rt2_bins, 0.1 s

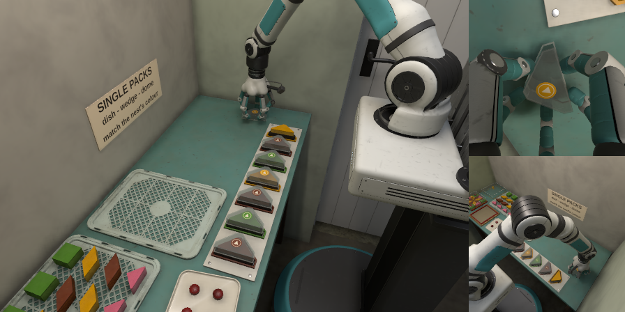R 508 -288 35, 0 0 -100, 90 43 0, 55, tips 0 -35 146, 34 -11 146, 21 28 146, -21 29 146, -33 -11 146. Base. Camera 234 736 662, 26 -74 -62, -94 -33 0

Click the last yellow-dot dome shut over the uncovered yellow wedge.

0 126 129 138 128 128 128 190 128 128 128 128 128 128 128 128 128 128 128 128 128 128 128 128 128 128
